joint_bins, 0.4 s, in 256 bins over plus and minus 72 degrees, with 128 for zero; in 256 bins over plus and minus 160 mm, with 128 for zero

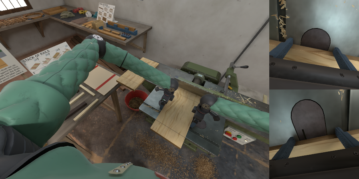R joints 58 59 -89 118 62 -76 -8, 591 -289 851, -1 -1 -100, -94 34 0, 110. L joints 83 17 -116 98 78 -64 -24, 671 -73 851, 0 1 -100, 94 -34 0, 110. Torso joints 824. Base. Head 16 49. Camera 137 16 1580, 63 18 -76, 27 -96 -1

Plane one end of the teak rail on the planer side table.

128 122 128 126 128 126 131 254 129 133 127 129 129 129 124 255 129 128 128 128 128 128
